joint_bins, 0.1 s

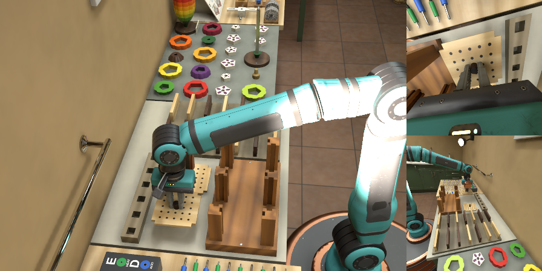R joints 12 -3 109 0 74 102, 608 -113 903, 0 0 -100, 91 -40 0, 16. Camera 723 760 1928, -17 -73 -66, -96 27 -5

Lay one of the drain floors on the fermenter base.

128 124 122 128 138 128 0
